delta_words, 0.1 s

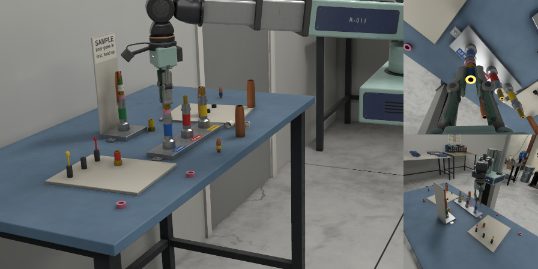R -111 397 1629, 0 100 0, -37 0 93, 15. Camera 1388, -1 29 96, 100 5 0

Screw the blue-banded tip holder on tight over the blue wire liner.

R up 1 tipaway 0 close 7
